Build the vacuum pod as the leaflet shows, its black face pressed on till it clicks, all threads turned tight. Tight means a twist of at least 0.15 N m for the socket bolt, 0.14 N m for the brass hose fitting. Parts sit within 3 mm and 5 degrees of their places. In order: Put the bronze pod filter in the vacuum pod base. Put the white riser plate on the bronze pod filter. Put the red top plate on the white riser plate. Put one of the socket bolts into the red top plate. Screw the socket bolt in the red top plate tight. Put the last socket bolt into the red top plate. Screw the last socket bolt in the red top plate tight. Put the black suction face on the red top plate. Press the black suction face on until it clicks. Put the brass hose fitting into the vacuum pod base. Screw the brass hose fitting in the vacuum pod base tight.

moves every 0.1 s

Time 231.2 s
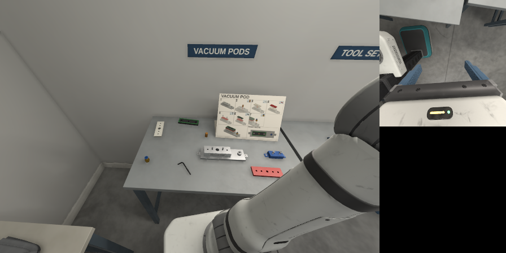C542 R642602283501600500599500515110e553518271

hold
B502500494
B507500479
B514499458
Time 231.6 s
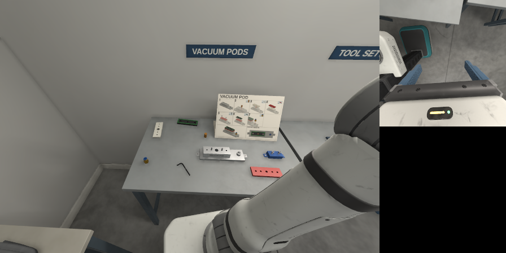C542 R642602283501600500599500515110e553518272

R500500501 B518500440
R500500499 B520500431
B518500431
B513500440
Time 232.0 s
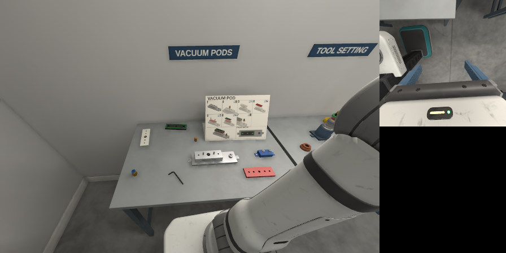C542 R642602283500600500599500515110e553518271

hold
R500500499
hold
R500500502
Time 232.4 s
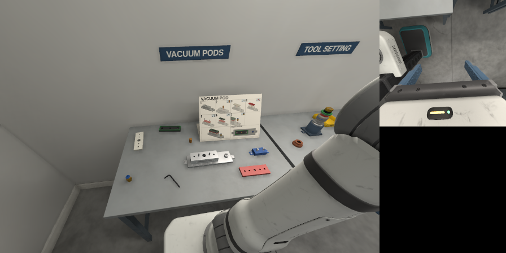C542 R642602283500600500599500515110e553518272

hold
hold
hold
hold
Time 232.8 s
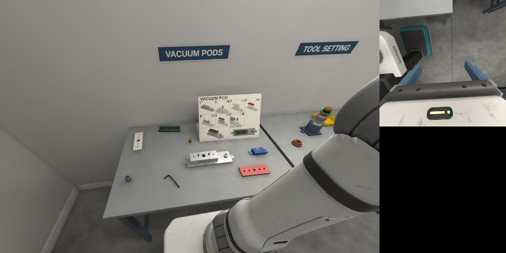C542 R642602283500600500599500515110e553518271

R499500501500500500460 B500500500
R494502505500500500460
R487505511500500500460
R476508521500500500460
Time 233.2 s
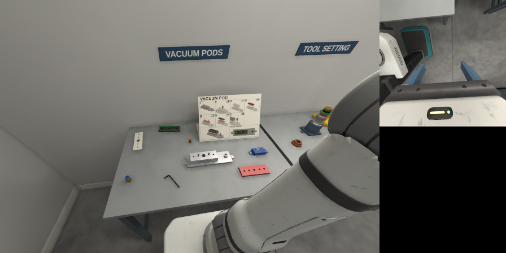C542 R638603286500600500599500515086e551517272

R466511529500501500460
R458515536500502500461
R454517539500502500500
R452517541500503500500
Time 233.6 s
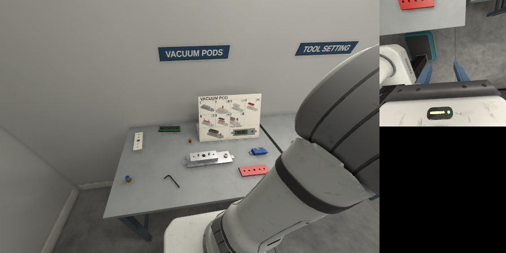C542 R621610301501600499599499513050e541516272

R451517541
R451517542501503501500
R452518542501503501500
R452517541500503501500
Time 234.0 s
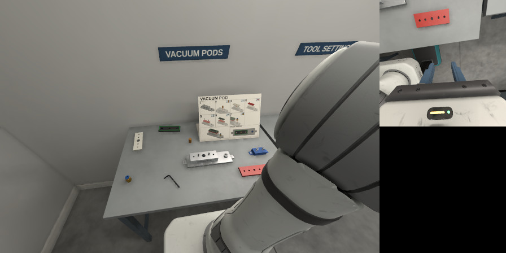C542 R601617319501600499600499508042e534516270

R452517541500503501500
R452517542501503500500
R452518542501503500500
R452518542501503501500
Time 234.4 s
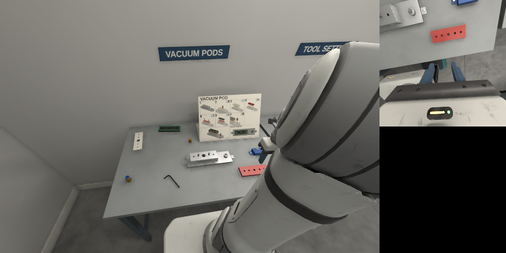C542 R580624336501600499600499504042e534516271

R452518542500503501500
R452517542500503501500
R451517543501503501500
R452517543501503501500
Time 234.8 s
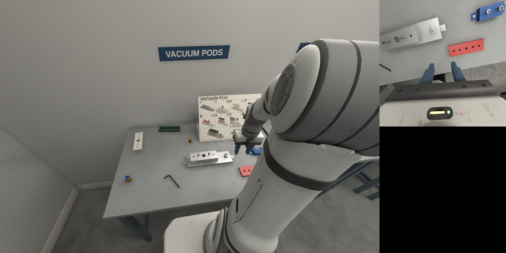C542 R560632353501600499600499500042e537516281

R452517543501503501500
R452518543501503501500
R452518543501503500500
R452517543500503500500
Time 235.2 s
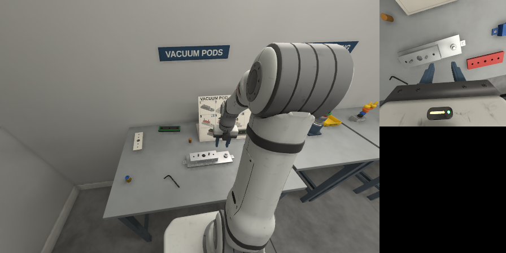C542 R540639370501600500600499496042e535520296

R451517544500503501500
R452518544501503501500
R452518543501503501500
R452519543
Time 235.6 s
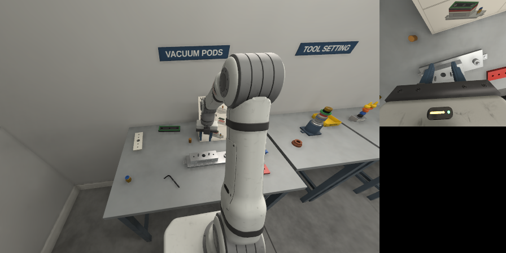C542 R520646387501600500600499491042e528527314

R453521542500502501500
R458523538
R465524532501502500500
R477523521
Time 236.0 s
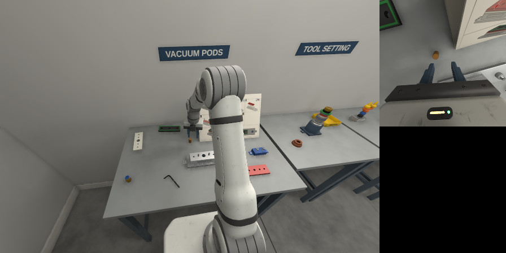C542 R504656401501600499599499489042e520537329

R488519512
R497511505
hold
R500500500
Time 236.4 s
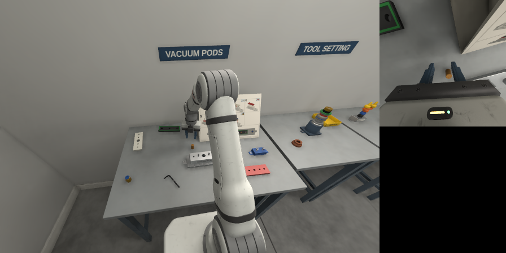C542 R502660403500600500599500489042e518541333

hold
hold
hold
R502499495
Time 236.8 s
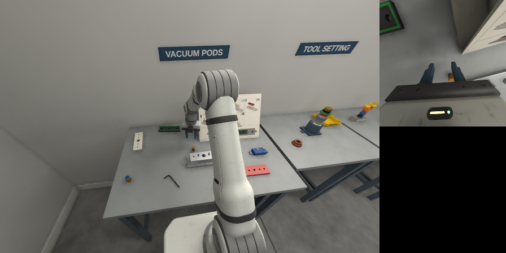C542 R502660403500600500599500489042e518541333

R503499488
R505500478
R506501471
R506501470
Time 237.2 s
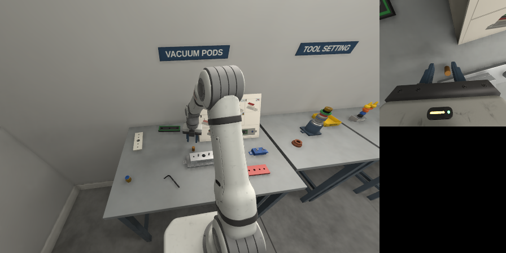C542 R504660393500600500599500489042e519537329

R506503472
R505506480
R503509488
R501511495
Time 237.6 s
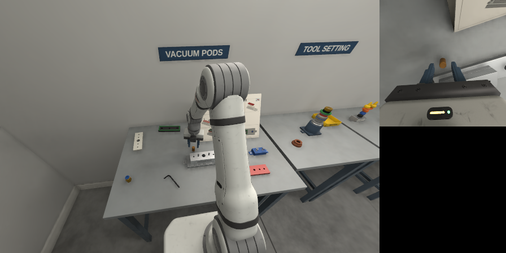C542 R506663386500600500599500489042e519534325

R500512498499500500460
R500507500500500500460
R500502501500500500460
hold
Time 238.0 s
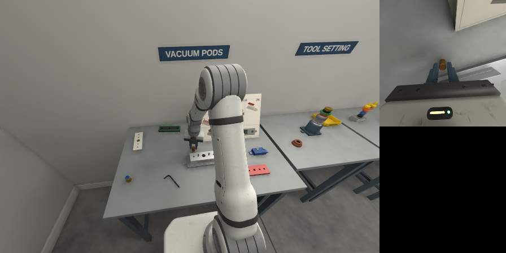C542 R505665386500600500599500489019e519536327

R500500500
hold
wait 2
R500492500
R500483499500498501500
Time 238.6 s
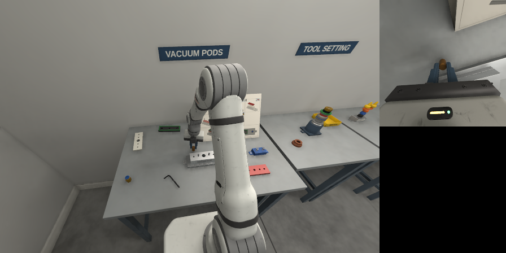C542 R506663386500600500599500489018e519535326

R502469496500492501500
R505459490500484500500
R512456479500475500500
R518460467500469500500
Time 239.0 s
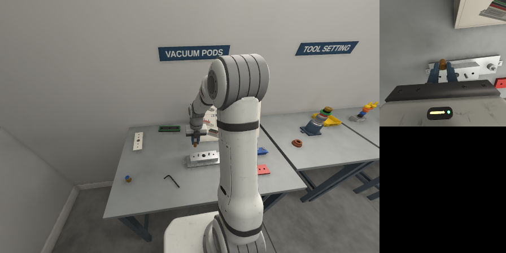C542 R509647380500600500599500516018e523527315

R524471457500467500500
R527482452500467500500
R526492452500469500500
R524497457500473499500
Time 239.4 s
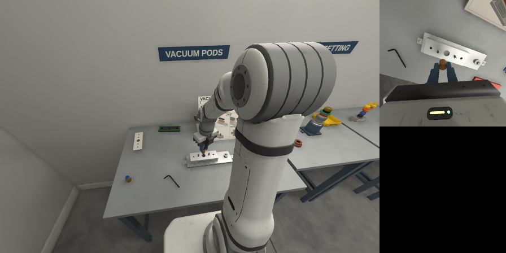C542 R519641361499600501582500558018e529519295

R518500467499482499500
R512500478499491500500
R505500490
R502500497
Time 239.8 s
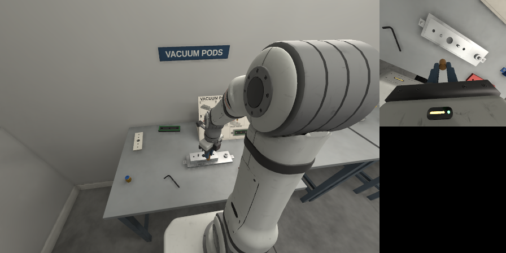C542 R524640353499600500574500568018e531517286

hold
R500500500
R500499501
R499499506
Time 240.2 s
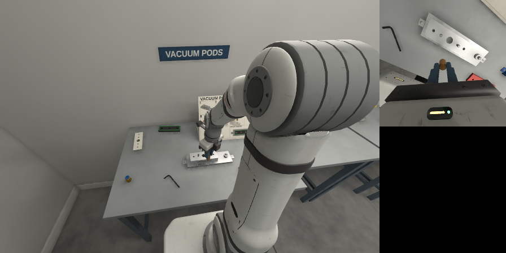C542 R524640354500600500574500567018e531517286

R498500513
R496500523
R494500529
R495500526
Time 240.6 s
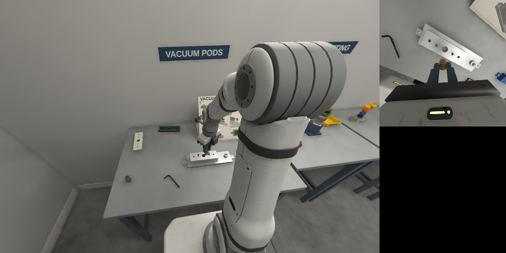C542 R522641363500600500574501567018e530519293

R497500519
R498499509
R499499503
hold
hold
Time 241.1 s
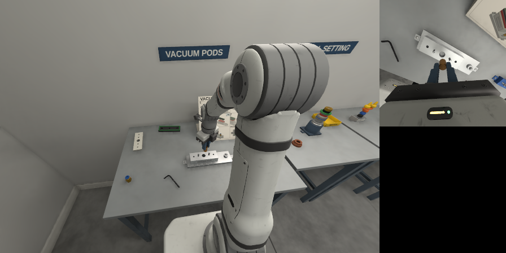C542 R521641367500600500574500567018e529520297

R499505501
R497510502
R496518502
R497523502
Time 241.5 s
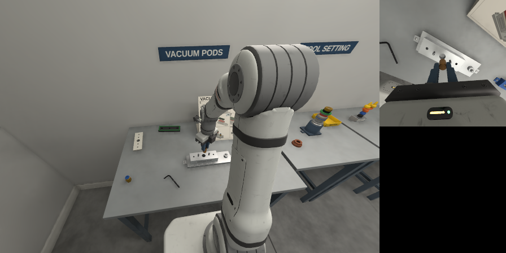C542 R520645367500600500574500567018e529521301

R499521501
R500515501
R500507500
hold
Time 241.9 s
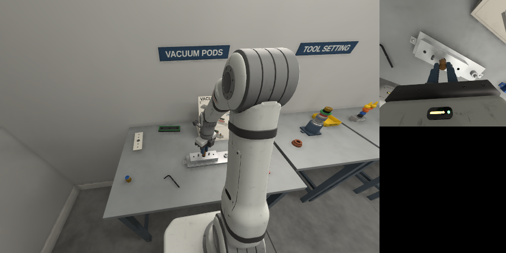C542 R520651368499600500574500567018e528523306

hold
R500500499
R500501499
R499502499
R499503500
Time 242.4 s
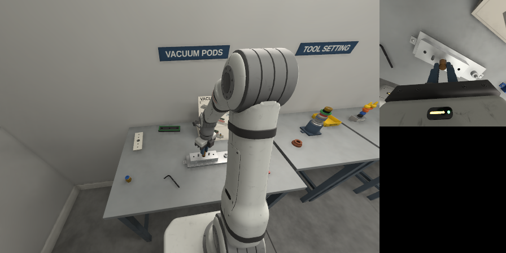C542 R520652367500600500574500567018e528523306

R500504500
R501505500
R500506500
R500506500
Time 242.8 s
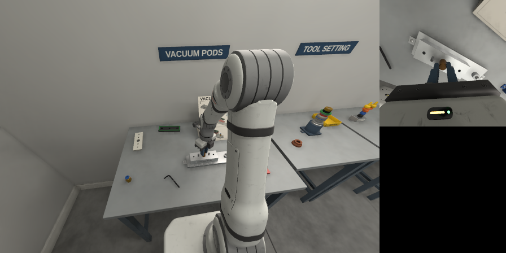C542 R520655367499600500574500567018e528524308

R500505500
R500505500
R500505500
R500505500
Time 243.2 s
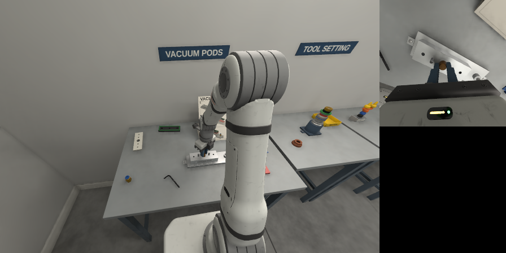C542 R520657367499600500574500567018e527525310

R500505500
R500505500
R500505500
hold
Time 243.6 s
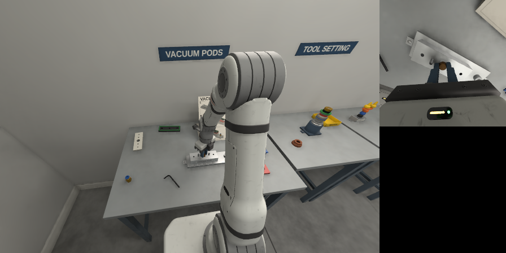C542 R520658368500600500574500567018e527525312

R500500500
hold
hold
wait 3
R500500500500500500510
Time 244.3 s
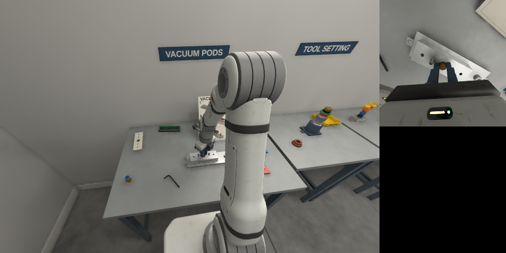C542 R520658367500600500574500567018e527525311

R500500500500500499509
hold
R500500500500500500500
hold
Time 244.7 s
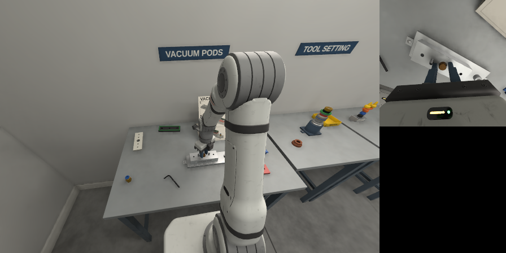C542 R520658367500600500574500567027e527525311

hold
hold
R500491500
R498482500500500500540
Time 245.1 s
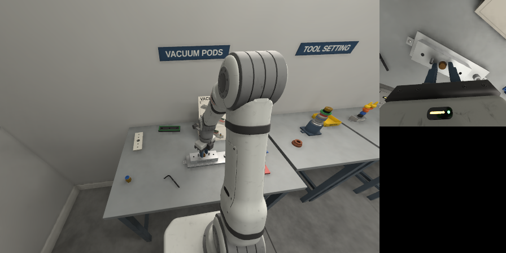C542 R520656367500600500574500567027e527525310

R489472503500501500540
R477470508500502500540
R459478515500505500540
R445491519500507500533
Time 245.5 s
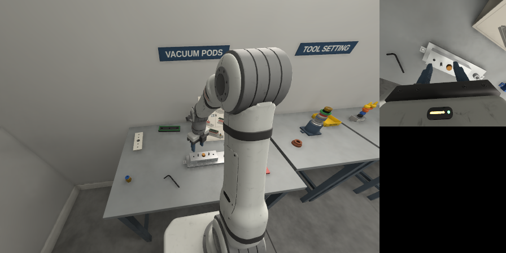C542 R507646372500600500577500564056e524523305

R438501522500509500500
R437506522500510500500
R438508522500510501500
R438509522500510501500
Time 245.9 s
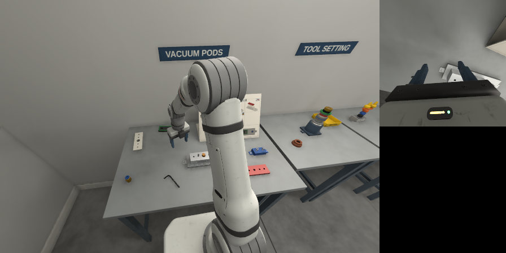C542 R482648381500600500585500552076e513529314

R437509523500510501500
R437509522500510500500
R437510522500509500500
R438510523500509501500
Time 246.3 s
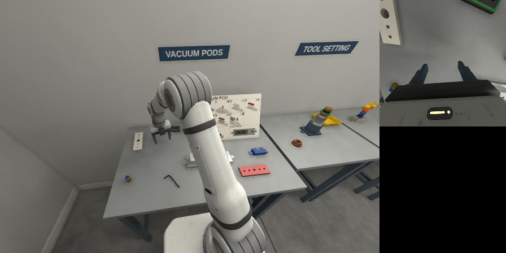C542 R455652389501600500592499540076e499539323

R438509523500510501500
R438509523501510501500
R437510522501510500500
R439512522500510500500
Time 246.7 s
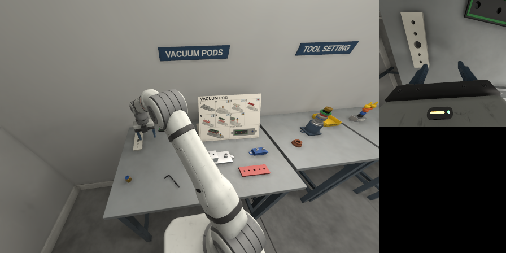C542 R429655398501600500596499527076e484555331

R445516520500508501500
R453519517501505501500
R469519511501503501500
R484517506
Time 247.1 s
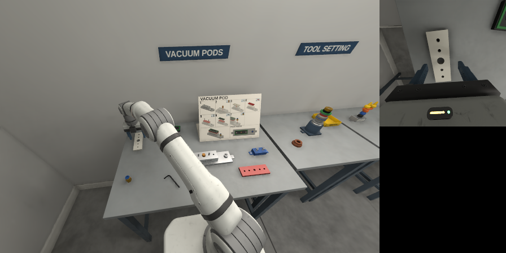C542 R413663404501600500598499520076e472575337

R496510503
hold
hold
R500500500
R500501500
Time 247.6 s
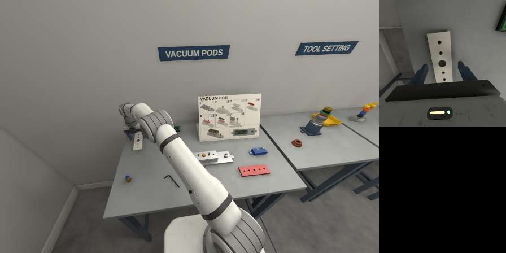C542 R412665404500600500598500520076e471577338

R499503499500499500500
R499507498
R499511499500499500500
R500513499500499500500
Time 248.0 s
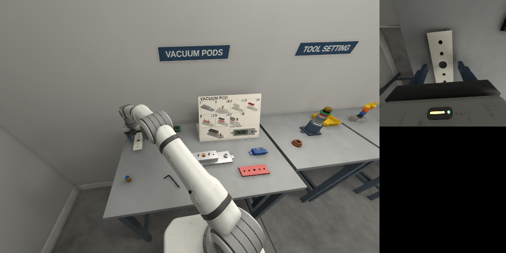C542 R412668404500600500598500521076e471578338

R500511500500499500500
R500508500500499500460
R500504500500500500460
R501502500500500500460
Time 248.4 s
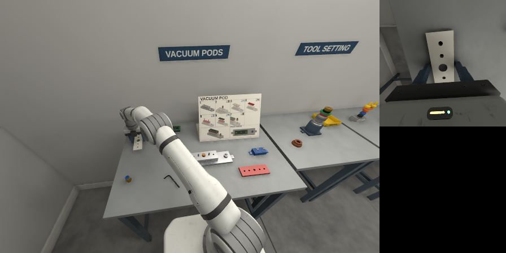C542 R412671404500600500598500522061e470580339

R501500500500500500460
R500500500500500500460
R500499500500500500490
R500499499500500500490
R500499499500500500490
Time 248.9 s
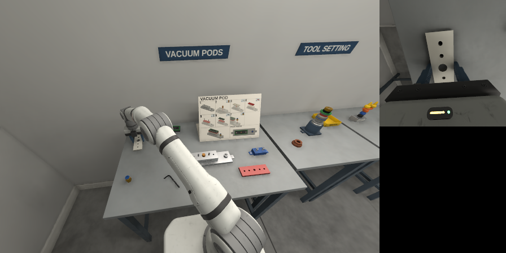C542 R412671404500600500598500522053e470580339

hold
hold
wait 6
R500491500
R502481500
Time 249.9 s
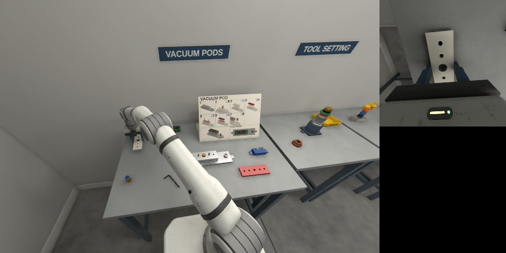C542 R412669404500600500598500522053e470580338

R508468497500497500500
R516460494500493500500
R530460489500486500500
R543467485500480500500
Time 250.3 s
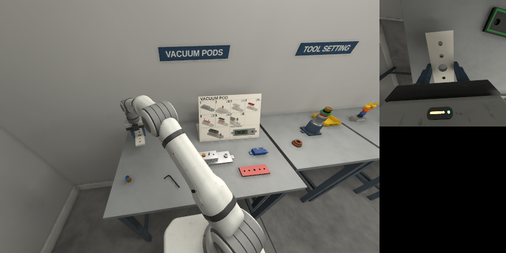C542 R421654401500600500593500535053e476566335

R553477481500477500500
R557485480500477500500
R558491479499476499500
R558494480499476499500
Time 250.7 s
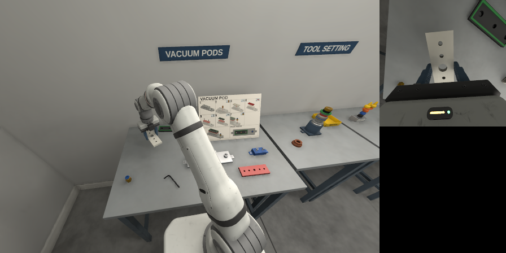C542 R444649393500600500576500565053e490547327

R558495480500476499500
R558496480500476500500
R557495480500476500500
R557495480500476500500
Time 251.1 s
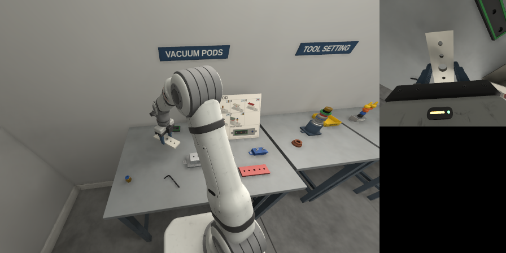C542 R465647386499600500553500585053e503535320

R558495480500476499500
R558495480500476499500
R557496480500476499500
R557496480499476500500
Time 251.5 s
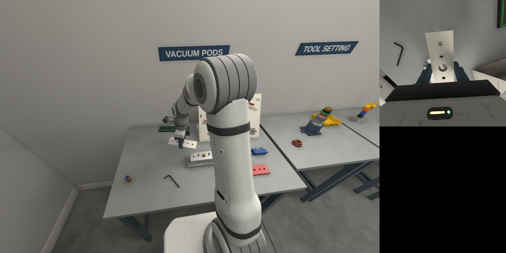C542 R492646377500600500517500599053e516527311

R558497480500477500500
R557499480500478499500
R552504482500482499500
R544510485500488499500
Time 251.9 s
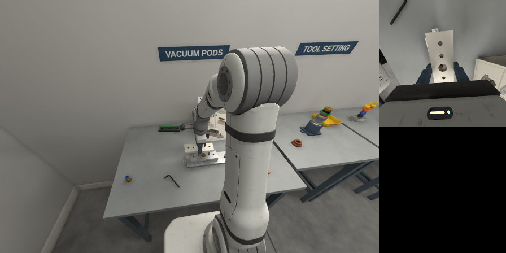C542 R515646369500600500489500599053e526522304

R528515491500494499500
R513516496
R503510500
R501504500500500500500
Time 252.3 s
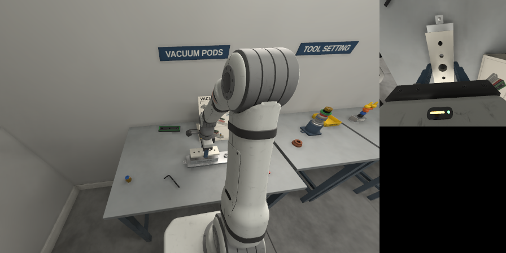C542 R520652367501600500485500599053e528523306

hold
hold
R499499501
hold
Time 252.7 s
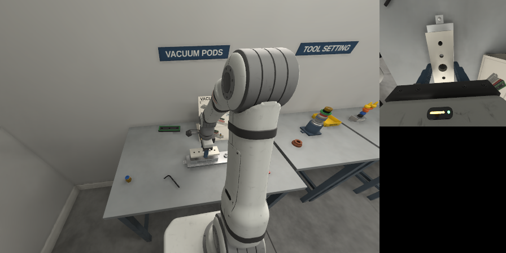C542 R520652367500600500485500599053e528523306

hold
R499501500
R499503500
R500504500
R500505500
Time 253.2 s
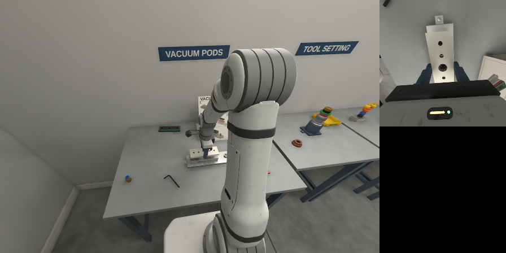C542 R520653367500600500485500599053e528523307

R500505500
R500505500
R500504500
R500504500
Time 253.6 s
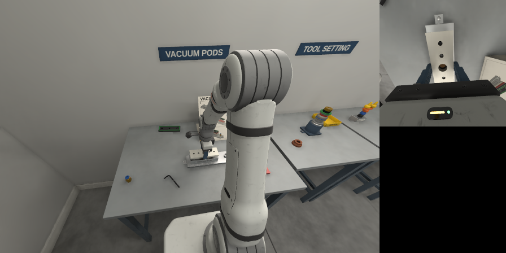C542 R520655368500600500485500599053e527524309

R500505500
R500505500
R500505500
R500505500
